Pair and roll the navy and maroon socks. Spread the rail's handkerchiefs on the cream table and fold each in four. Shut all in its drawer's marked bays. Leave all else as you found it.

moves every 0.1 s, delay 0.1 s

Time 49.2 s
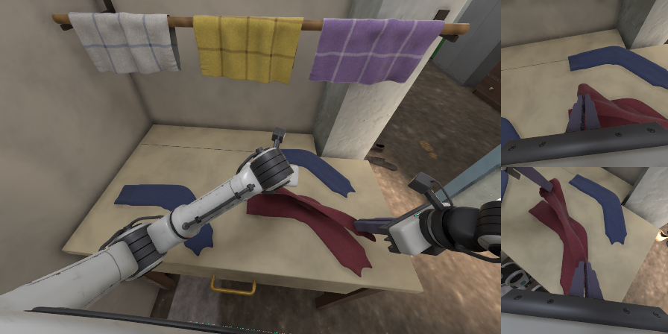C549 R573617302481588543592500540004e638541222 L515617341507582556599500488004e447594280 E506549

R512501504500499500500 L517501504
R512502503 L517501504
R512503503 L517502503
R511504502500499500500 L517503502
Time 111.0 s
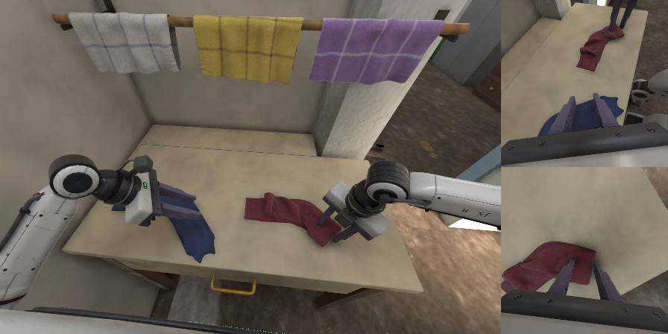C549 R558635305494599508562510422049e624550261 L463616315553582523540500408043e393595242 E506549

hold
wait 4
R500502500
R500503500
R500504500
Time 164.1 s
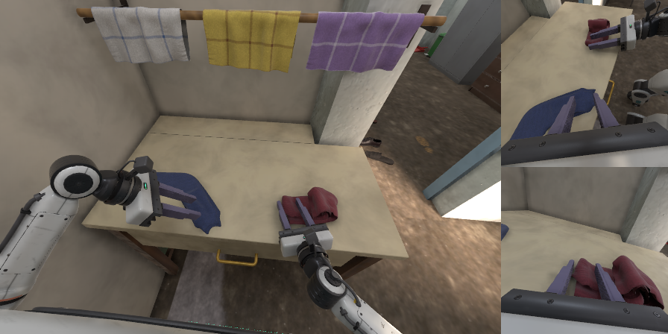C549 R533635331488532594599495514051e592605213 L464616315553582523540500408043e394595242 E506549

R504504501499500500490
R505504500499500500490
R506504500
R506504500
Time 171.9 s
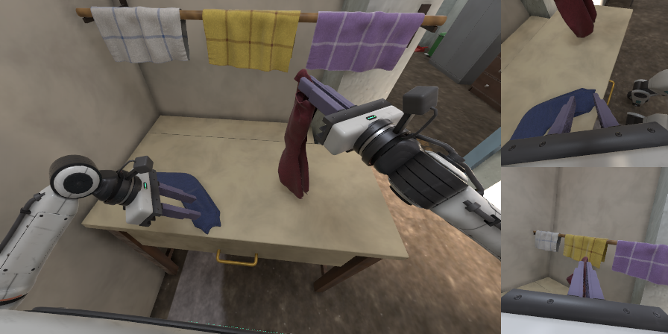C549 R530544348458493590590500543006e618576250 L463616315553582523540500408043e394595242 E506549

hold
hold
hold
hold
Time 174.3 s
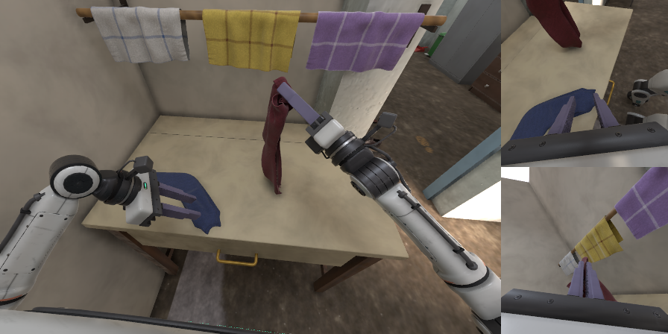C549 R520551356443474578548566557006e603592248 L463616315553582523540500408043e393595242 E506549

R496502498489494513500
R496502498489493514500
R496502498489493514500
R496501498489494513500
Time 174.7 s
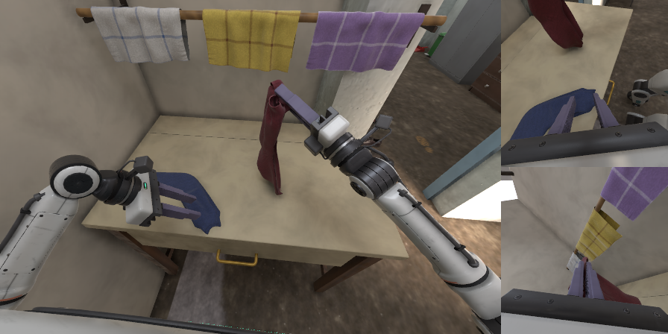C549 R518551355440475576527584548006e603592248 L463616315553582523540500408043e394595242 E506549

R496501497489494513500
R496501497490494513500
R496501498490494513500
R496501498489494513500
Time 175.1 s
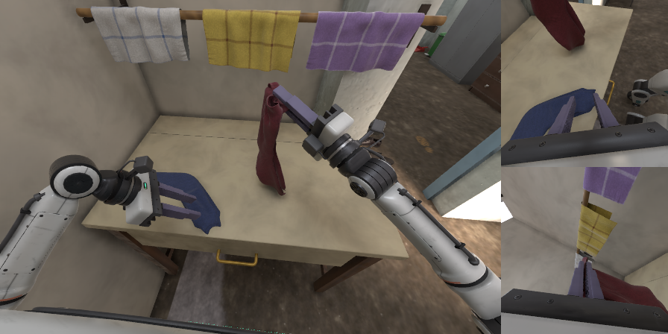C549 R516552354438475575505593535006e603592248 L463616315553582523540500408043e394595242 E506549

R496500497489493513500
R496500497489493513500
R497500498489494513500
R497499497489494514500
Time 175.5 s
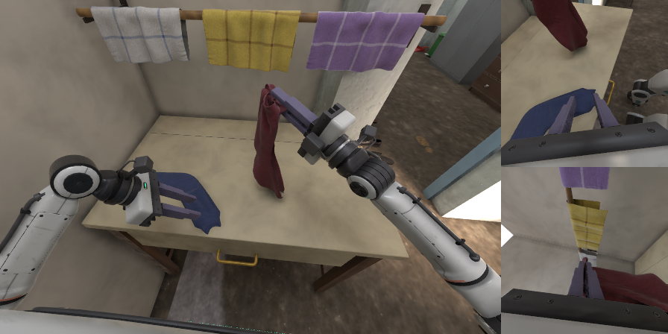C549 R515552353436475573483597518006e604592248 L463616315553582523540500408043e393595242 E506549

R497499497489494514500
R497499497489494513500
R498499498489494513500
R498499498489494513500
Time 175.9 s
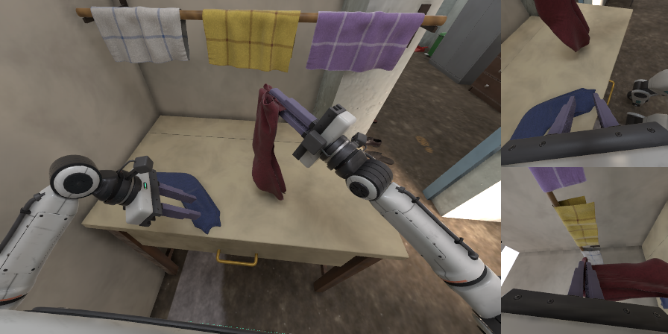C549 R513552351435473571462592500006e603592248 L463616315553582523540500408043e394595242 E506549

R498499498489494513500
R497498497489494513500
R498498497489493513500
R498498498489493513500
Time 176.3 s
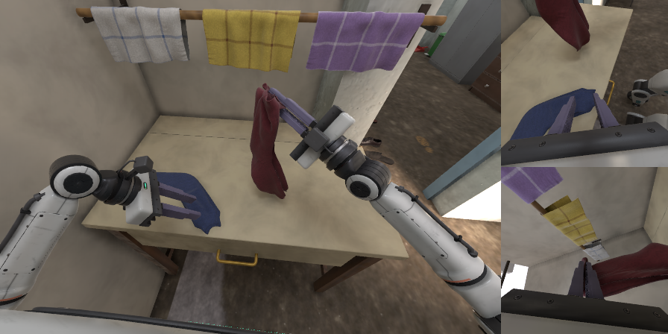C549 R512551350434472570445581480006e604592249 L463616315553582523540500408043e394595242 E506549

R499498498489494513500
R498498498489494513500
R498498498489494514500
R499498498489494514500
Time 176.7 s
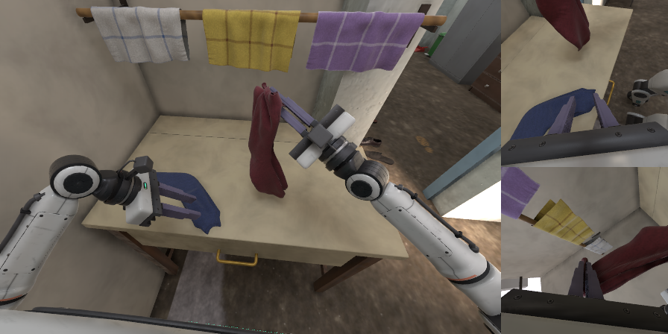C549 R512550349433470568433564462005e605590249 L463616315553582523540500408043e394595242 E506549

R500497498489494513500
R500497498489493513500e509489505
R499497498489493513500e511486507
R500497499489494513500
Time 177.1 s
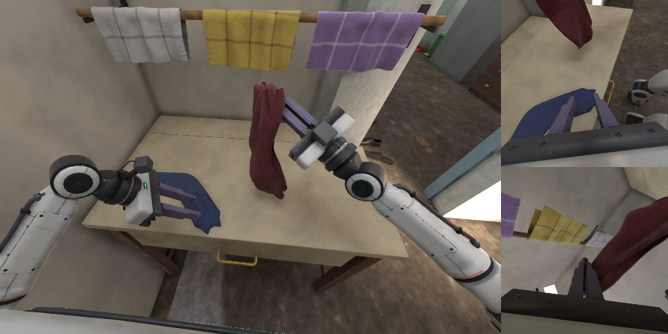C549 R511549349433467567426541446005e607588250 L463616315553582523540500408043e394595242 E506549

R500497499490494513500
R500497499490493513500
R500497499489493513500
R500497499489494513500
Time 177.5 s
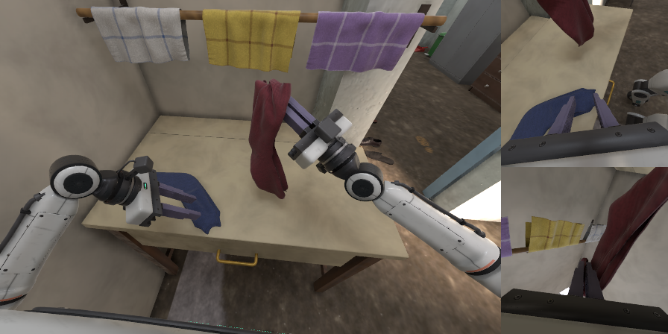C549 R512548348433464565427516434005e611583253 L463616315553582523540500408043e394595242 E506549

R500497499489494513500
R501497499489493513500
R501497500489493513500
R501497500489493513500
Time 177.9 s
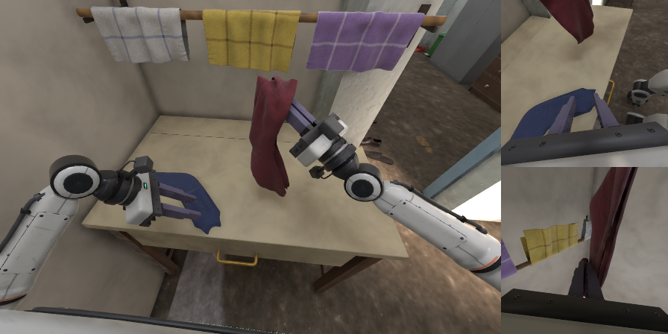C549 R512547348434462565433490427005e612581254 L463616315553582523540500408043e394595242 E506549

R502497500489494513500
R502498500489494513500
R501498499490493513500
R502497500490493513500
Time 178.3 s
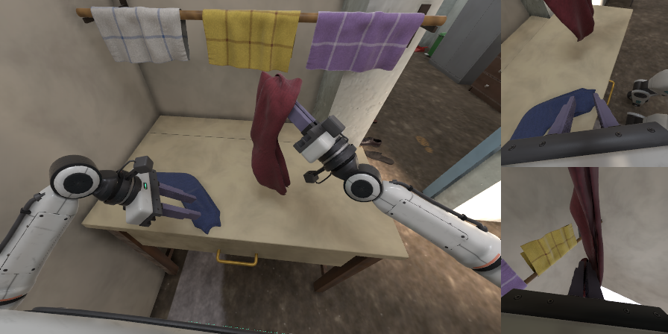C549 R512546348436460565445465424005e612580255 L463616315553582523540500408043e394595242 E506549

R502497501489493513500
R502498501489493514500
R502499501489493513500
R501500500489493513500
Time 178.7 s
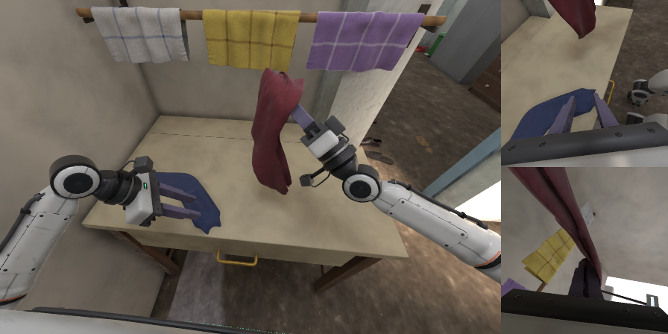C549 R513545348437457565463443427005e613578256 L463616315553582523540500408043e394595242 E506549

R501501500488493512500
R500501501489494511500
R500500501494496507500
hold
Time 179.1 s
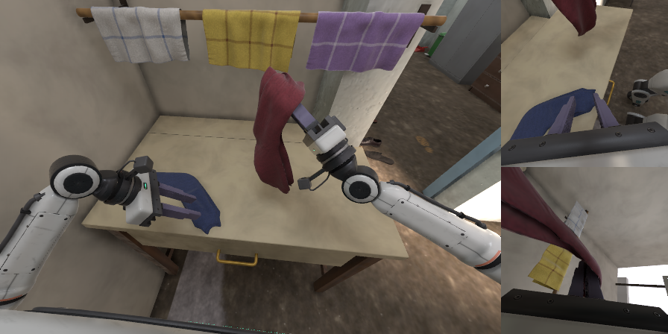C549 R514545348438457566481427434005e613578256 L463616315553582523540500408043e394595242 E506549

hold
hold
R500500500
hold
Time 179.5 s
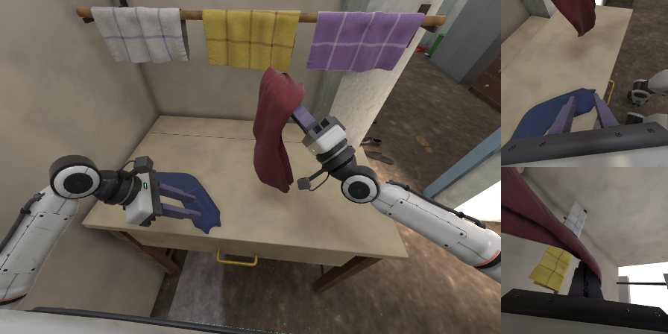C549 R514545348438457566482427435005e613578256 L463616315553582523540500408043e394595242 E506549

R500500500499500500500
hold
hold
hold
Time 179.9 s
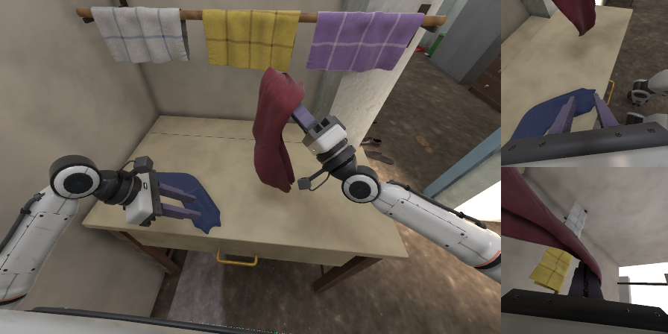C549 R514545348438457566481426435005e613578256 L463616315553582523540500408043e394595242 E506549

hold
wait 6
R501500501495498506500
R501501501490495511500
R501502501489493513500
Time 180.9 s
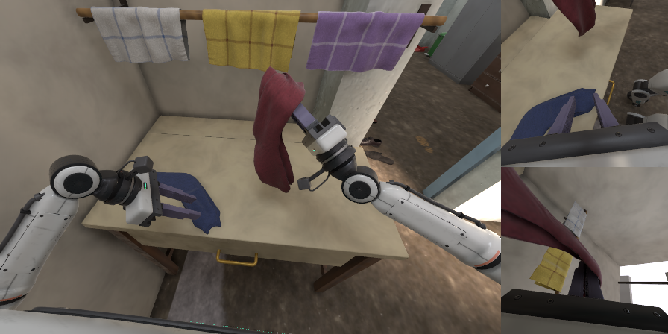C549 R514545349439457567485424437005e613578256 L463616315553582523540500408043e394595242 E506549

R501502501489493513500
R501501501489493512500e501497502
R501501501488493512500
R501502501488493513500
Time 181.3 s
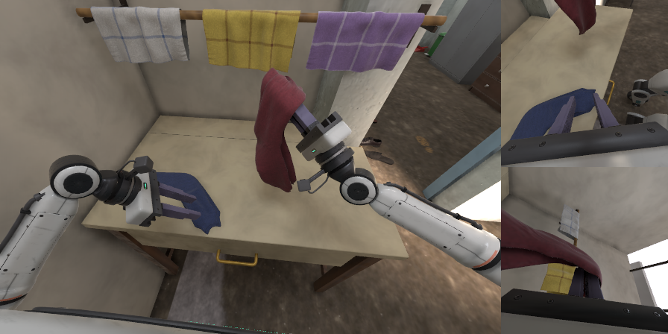C549 R514546349440457568507413451005e613578256 L463616315553582523540500408043e394595242 E506549

R500502501489493513500
R500502501489493513500
R500502501489493513500
R501502501489493513500
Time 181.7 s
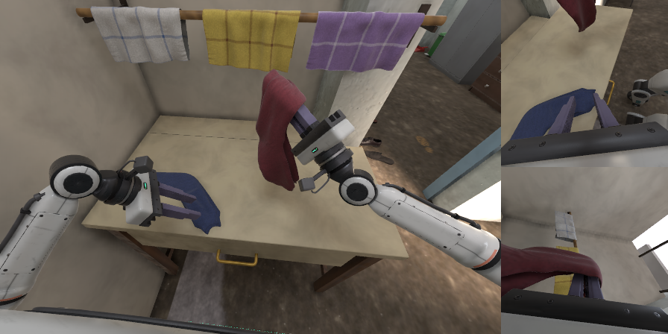C549 R514546349441457569529410468005e612578256 L463616315553582523540500408043e394595242 E506549

R501502501489493512500
R501502501489493512500
R501502501489493513500
R500502501489493513500e500498502
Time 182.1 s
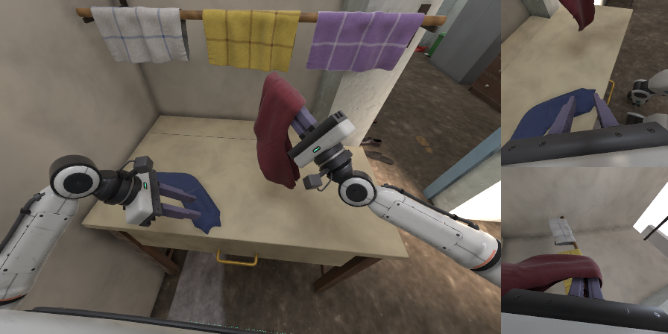C549 R515547350442458570548413488005e612579256 L463616315553582523540500408043e394595242 E506549

R500502501489493513500
R501502501490493513500
R501502501490493513500
R500502501489493513500
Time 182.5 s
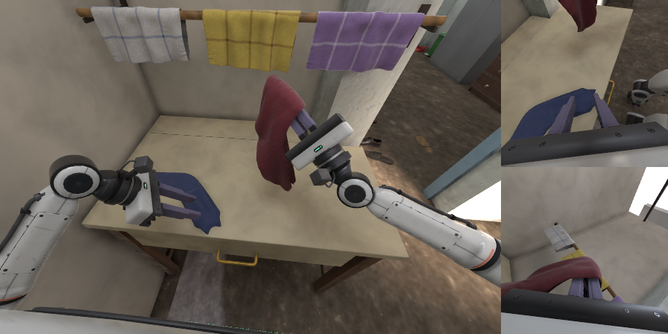C549 R515548350443457570565425507005e612579256 L463616315553582523540500408043e394595242 E506549

R500502500489493513500
R501502500489493513500
R501502501489493513500
R501502501490493513500
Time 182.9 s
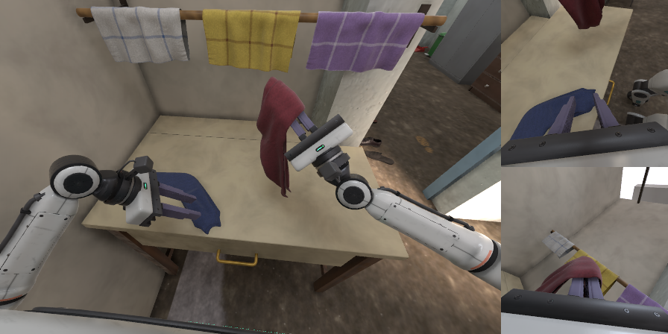C549 R515549350444458571577442526005e612579256 L463616315553582523540500408043e394595242 E506549

R501502501490493513500
R501502501489493513500
R501502501489493514500
R500502501490493514500
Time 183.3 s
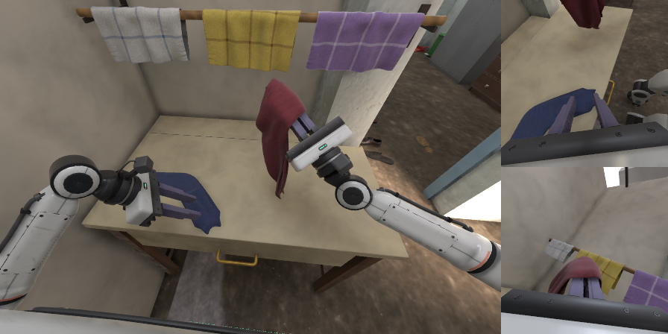C549 R515550351445458572583464543005e612580255 L463616315553582523540500408043e394595242 E506549

R500502501490493513500e500499501
R500502500490493513500
R501502500490494513500
R501503501489493513500
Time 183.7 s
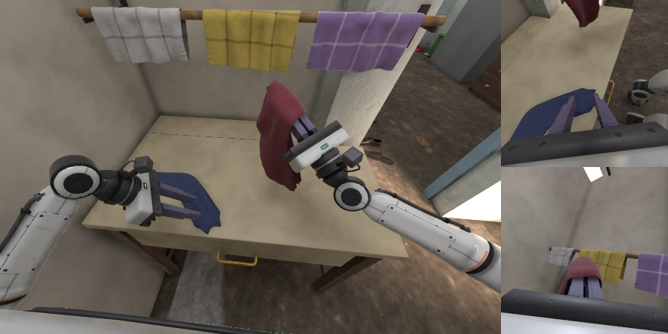C549 R516551351446458573583489555005e611580256 L463616315553582523540500408043e394595242 E506549

R501502501489493514500
R501502501490493514500
R500502501491494513500
R500501501494496508500
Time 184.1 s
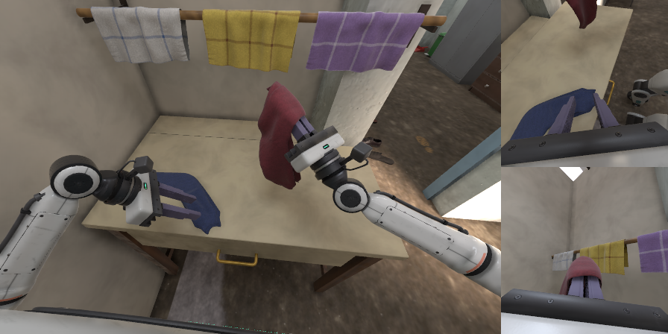C549 R516552351447458574576515563005e611581255 L463616315553582523540500408043e394595242 E506549

R500500500
hold
hold
hold
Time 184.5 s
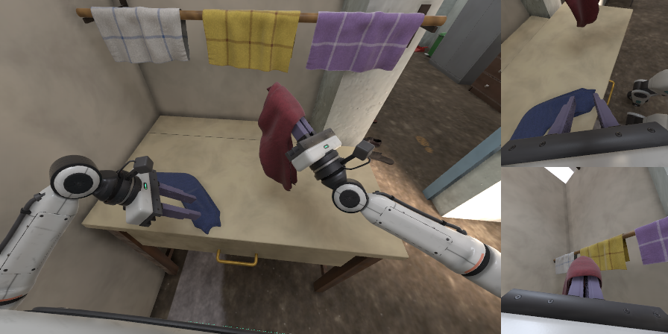C549 R516552352447458574572524565005e610581255 L463616315553582523540500408043e394595242 E506549

hold
hold
hold
hold
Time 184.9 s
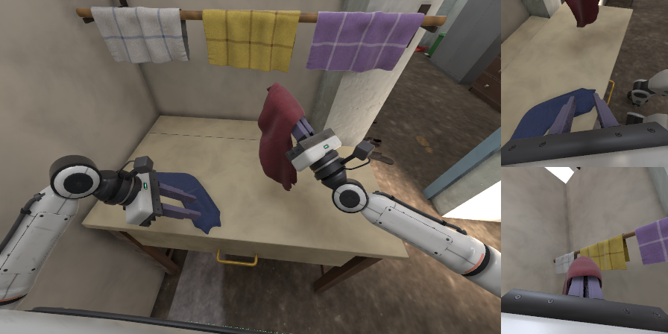C549 R516552352447458574572523565005e611581255 L463616315553582523540500408043e394595242 E506549

hold
hold
hold
hold
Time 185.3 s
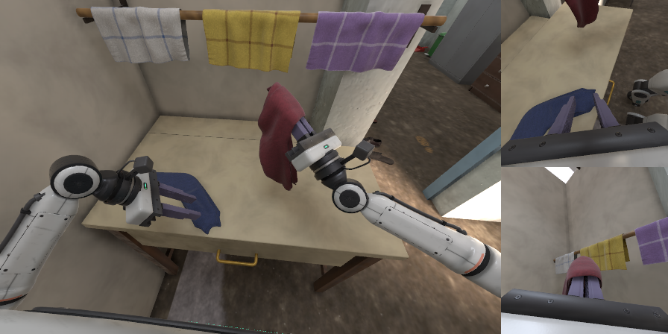C549 R516552352447458574572523565005e611581255 L463616315553582523540500408043e394595242 E506549

R500500503495499506500
R501500507491499512500
R501500508489498515500e492506503
R502501508489498515500e493505502
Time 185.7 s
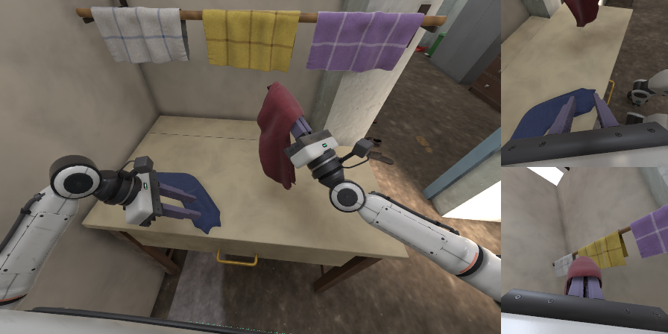C549 R516552354451459577568537563005e609583255 L463616315553582523540500408043e394595242 E506549

R503502507489498515500e493506501
R503503507489499515500e493506500
R503503507489498515500
R503503507490498515500
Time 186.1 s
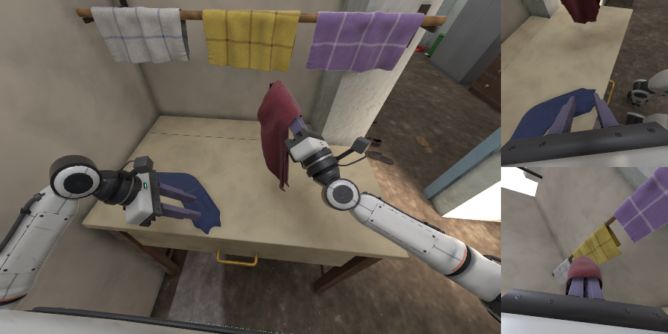C549 R517553357458461582554562557005e606585256 L463616315553582523540500408043e394595242 E506549

R503504506490498515500
R503505506490498516500e489512496
R504506506490498516500e485518491
R504507506490498515500e481521488
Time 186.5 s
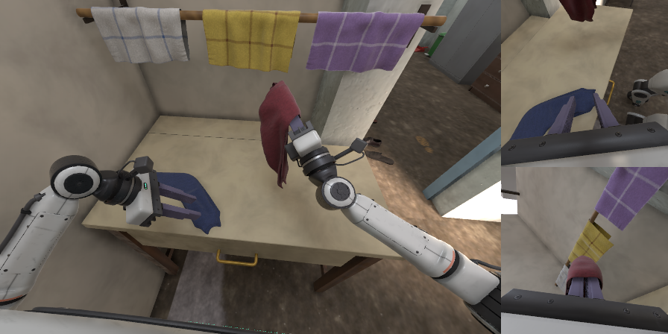C549 R519555360464465586535581548005e602589255 L463616315553582523540500408043e394595242 E506549

R504507505490498515500e479521486
R504507505490498516500e478519487
R504507505491499516500e477517487
R504508504491499516500e477516487
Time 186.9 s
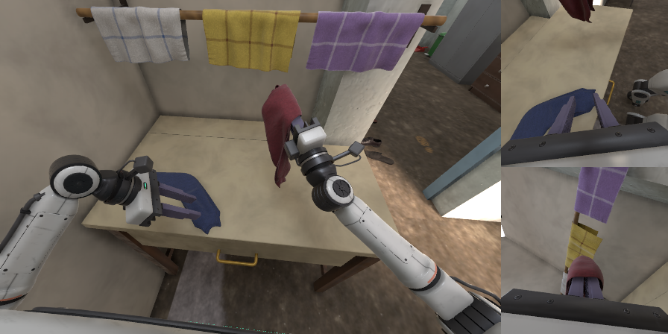C549 R521558362469470590513593535005e593598249 L463616315553582523540500408043e394595242 E506549

R504509504491498516500e477515487
R504509503491498516500e482511490
R505509503491498516500e489506494
R505509503491498516500e488506493
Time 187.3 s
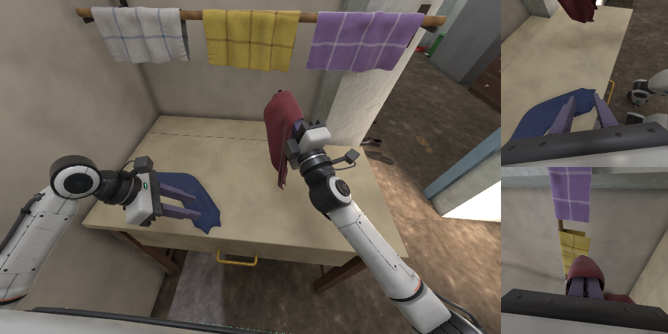C549 R522562364473476593489597522005e584604244 L463616315553582523540500408043e394595242 E506549

R505510503491499516500e485507492
R504510502492499516500
R505511502492499517500
R506511502492499517500
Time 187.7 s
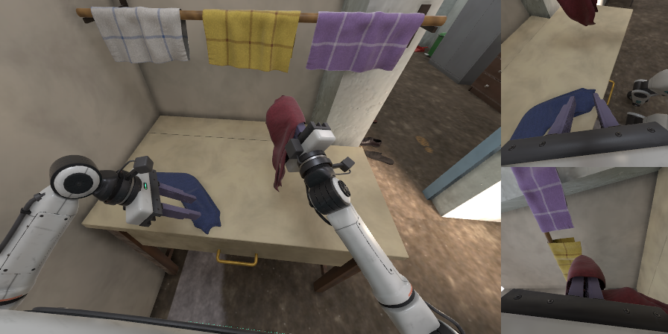C549 R524566365476480595467594511005e578607241 L464616315553582523540500408043e394595242 E506549

R505511501492499516500
R506511501492499516500
R506511501493499517500
R506512500493499517500
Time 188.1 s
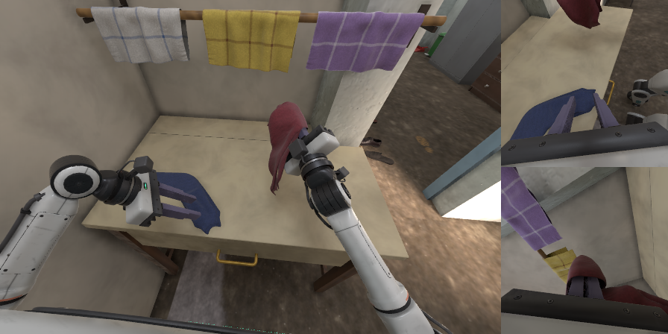C549 R527571365479487597442581498005e575608239 L463616315553582523540500408043e394595242 E506549

R506513499493500517500
R506511500493500516500
R503507500496500510500
hold
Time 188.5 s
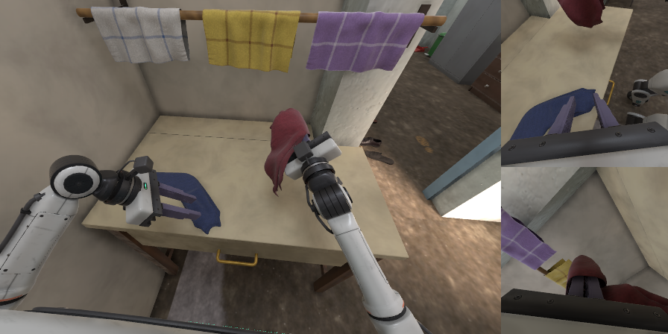C549 R530576365481491598424564491005e571610235 L463616315553582523540500408043e394595242 E506549

hold
hold
hold
hold
hold
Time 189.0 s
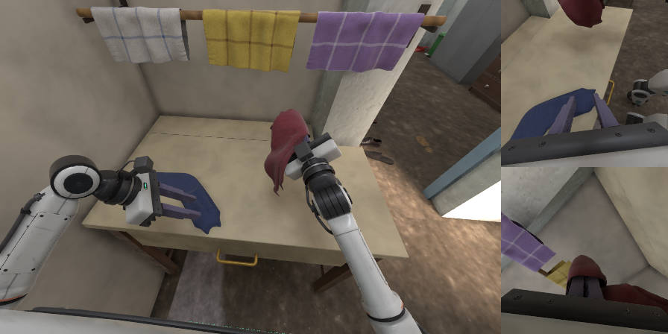C549 R530577365481491598423563491005e570610234 L463616315553582523540500408043e394595242 E506549

hold
R508501497498501499500
R516502495497502498500
R520503493497502497500
R520504493496502496500
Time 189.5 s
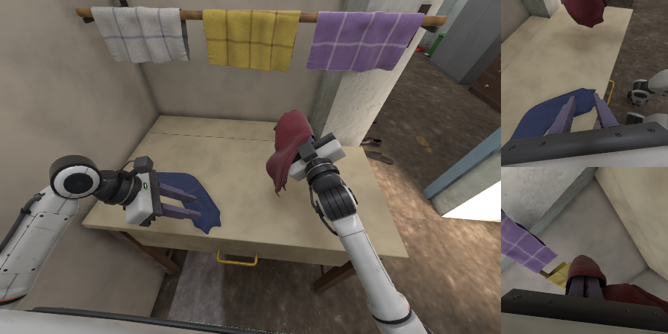C549 R533577364482494598424565490005e573610234 L463616315553582523540500408043e394595242 E506549

R521505493496503496500
R521506493496504496500e518496495
R521506493495504495500e518496495
R520507493495504495500e515496495
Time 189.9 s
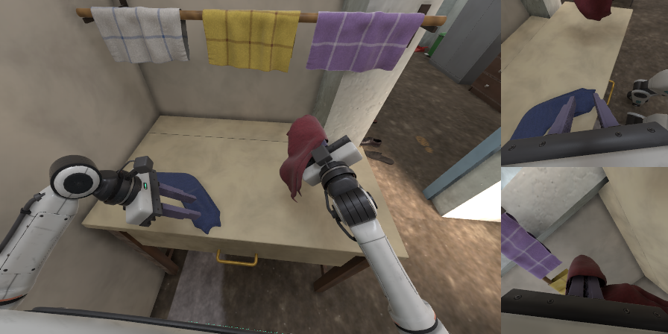C549 R542579361486500599428568490005e581608231 L463616315553582523540500408043e394595242 E506549

R519509492495504495500
R517509492495504495500
R514510493494505494500
R510510494494505494500e497502499
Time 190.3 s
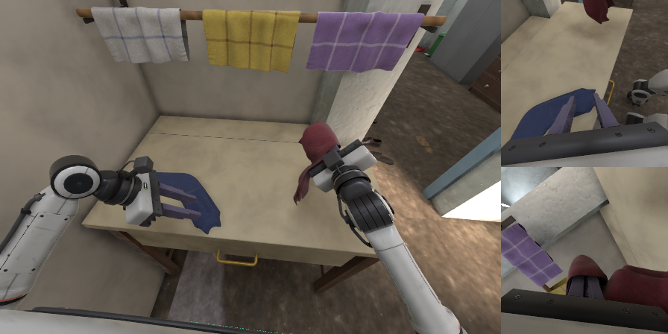C549 R551583357492509599433573488005e587607229 L463616315553582523540500408043e393595242 E506549

R506511495494504495500e491504498
R502512495494503497500e488504499
R496514496493502499500
R491516497493501501500
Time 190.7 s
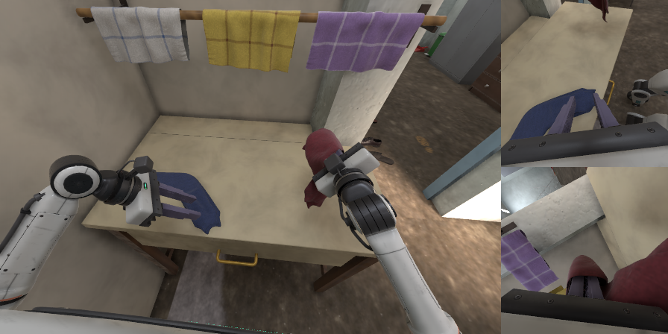C549 R554588355500518598437577485005e584608228 L463616315553582523540500408043e394595242 E506549

R487518498493501502500e480505500
R484519499493501502500e470507497
R481520499494501502500e462508496
R480521500494500502500e464506497
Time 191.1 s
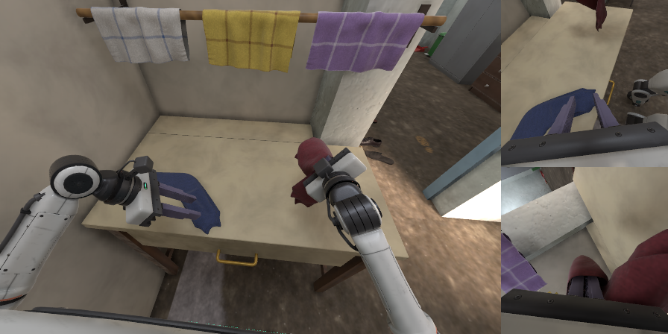C549 R548596354501529596436573479005e576610228 L463616315553582523540500408043e393595242 E506549

R479522499493500502500e468503498
R478521499493501502500
R479520499493501502500e486500504
R480519499493500502500e498499507
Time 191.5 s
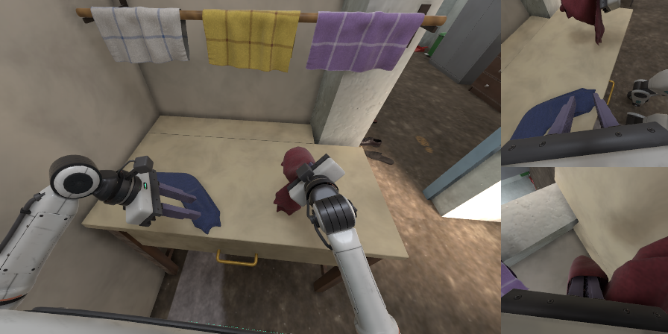C549 R539605353501538593433569472005e561612227 L463616315553582523540500408043e394595242 E506549

R482519498494499503500e500499506
R483518498494499503500e500500506
R483517498494499502500e499500506
R483516498495499502500e500499507
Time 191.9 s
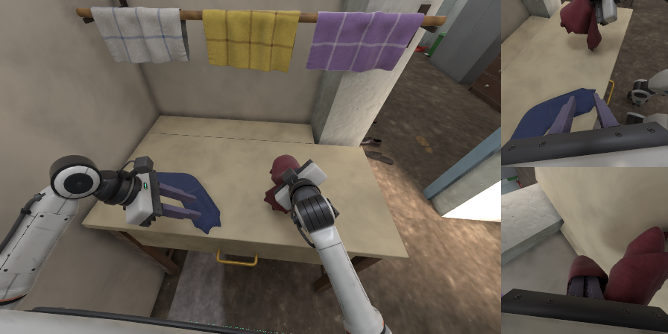C549 R531613353499546589431564466005e560611230 L463616315553582523540500408043e394595242 E506549

R484515497495499502500e500499506
R485515498495499502500e501499507
R485514498495499502500e500498507
R485514498495499502500e501498507
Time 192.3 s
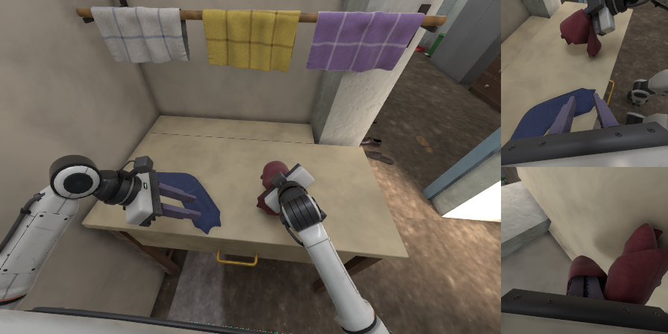C549 R524620352497552585429559461005e559611233 L463616315553582523540500408043e394595242 E506549

R486513498495499502500e499499506
R487512498496499502500e497500505
R488511498496499502500e498499505
R489510498496499502500e499498505
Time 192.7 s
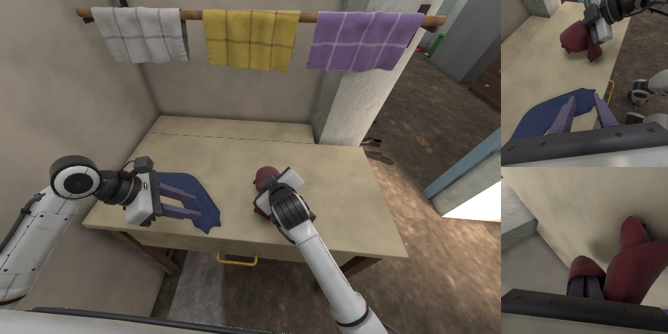C549 R518626351494558581428554456005e559610235 L463616315553582523540500408043e394595242 E506549

R490509498497499501500e498499504
R491507499498499501500e497500503
R495504500e498500502
Re499499501
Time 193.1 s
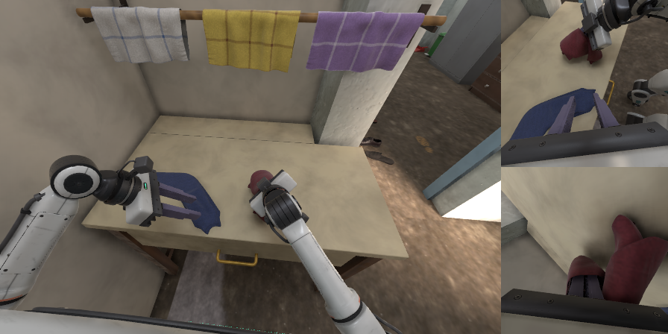C549 R513630350492561578428551453005e558610237 L463616315553582523540500408043e394595242 E506549

hold
hold
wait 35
R500501500499500500500
R500504501497501497500e498498509
